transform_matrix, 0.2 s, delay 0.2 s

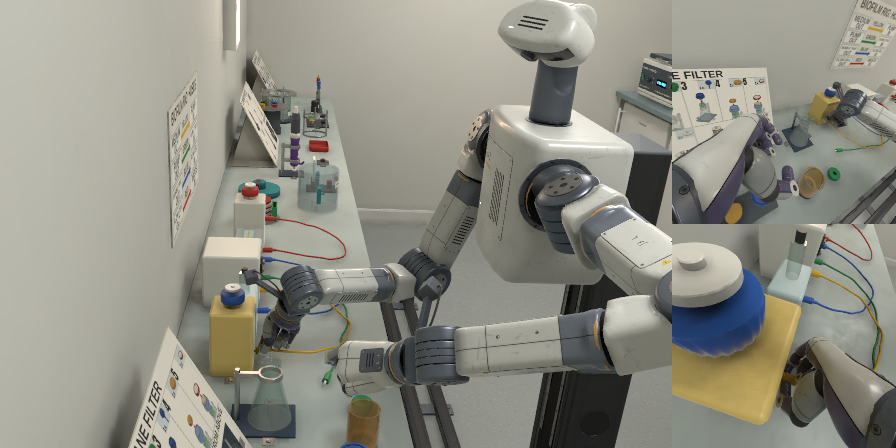R 554 -114 29, 39 21 -89, -6 -96 -26, 1, tips 15 36 105, 18 58 109, 7 46 62, -10 43 56, -22 42 51. L 378 261 244, -12 -69 -71, -99 17 0, 21, tips 17 -22 106, 17 -72 107, 6 -44 74, -10 -40 66, -21 -39 60. Base. Camera 515 1228 870, -8 -93 -37, -100 6 6
right matrix: 0.918 -0.059 0.393 0.554 -0.154 -0.965 0.214 -0.114 0.366 -0.257 -0.894 0.029; gripper: 0.001; thumb: 0.015 0.036 0.105; index: 0.018 0.058 0.109; middle: 0.007 0.046 0.062; ring: -0.010 0.043 0.056; little: -0.022 0.042 0.051
left matrix: -0.120 -0.986 -0.118 0.378 -0.699 0.168 -0.695 0.261 0.705 -0.001 -0.709 0.244; gripper: 0.021; thumb: 0.017 -0.022 0.106; index: 0.017 -0.072 0.107; middle: 0.006 -0.044 0.074; ring: -0.010 -0.040 0.066; little: -0.021 -0.039 0.060
base: 0.000 0.000 0.000

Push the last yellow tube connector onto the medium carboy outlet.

right matrix: 0.918 -0.057 0.393 0.554 -0.151 -0.965 0.215 -0.114 0.367 -0.257 -0.894 0.032; gripper: 0.007; thumb: 0.014 0.031 0.106; index: 0.017 0.063 0.109; middle: 0.007 0.045 0.063; ring: -0.010 0.044 0.055
left matrix: -0.120 -0.986 -0.119 0.380 -0.699 0.168 -0.695 0.261 0.705 0.000 -0.709 0.243
